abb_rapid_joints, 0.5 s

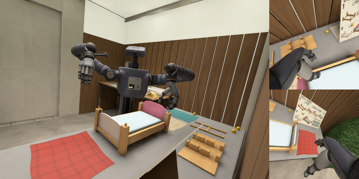R joints 11 120 6 120 105 -57 34, 443 -360 293, 0 0 -100, 100 0 0, 96, tips 15 -12 123, 21 106 124, 4 106 125, -13 107 122, -28 104 102. L joints 107 30 -95 90 88 -81 106, 589 66 217, -11 -47 -88, -75 -54 38, 44, tips 15 -17 124, 23 -76 125, 6 -76 125, -10 -40 66, -21 -39 60. Torso joints 591. Base. Camera 1195 -282 390, -95 26 -16, 24 96 13
T_ROB_R: MoveAbsJ [10.8,120.4,5.8,120.0,104.7,-57.3,34.4], vmax, fine, tool0;
T_ROB_R: g_MoveTo 96.0;
T_ROB_R: Set_thumb [14.9,-12.0,123.1];
T_ROB_R: Set_index [21.1,105.6,124.2];
T_ROB_R: Set_middle [3.9,106.3,125.3];
T_ROB_R: Set_ring [-12.5,106.7,121.6];
T_ROB_R: Set_little [-28.2,104.4,102.2];
T_ROB_L: MoveAbsJ [107.4,29.6,-94.8,90.4,87.8,-80.8,106.2], vmax, fine, tool0;
T_ROB_L: g_MoveTo 43.8;
T_ROB_L: Set_thumb [14.7,-17.5,124.4];
T_ROB_L: Set_index [23.4,-76.1,125.2];
T_ROB_L: Set_middle [6.2,-76.4,125.5];
T_ROB_L: Set_ring [-9.6,-40.4,65.8];
T_ROB_L: Set_little [-20.9,-39.4,59.7];
Set_torso [590.9];
Set_base [0.0,0.0,0.0];

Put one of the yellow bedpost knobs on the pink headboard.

T_ROB_L: MoveAbsJ [111.8,40.9,-98.3,96.4,83.3,-85.6,95.8], vmax, fine, tool0;
T_ROB_L: g_MoveTo 44.1;
T_ROB_L: Set_thumb [14.6,-17.6,124.6];
T_ROB_L: Set_index [23.4,-76.5,125.2];
T_ROB_L: Set_middle [6.2,-75.9,125.5];
T_ROB_L: Set_ring [-9.6,-40.5,65.6];
T_ROB_L: Set_little [-21.5,-39.4,59.0];
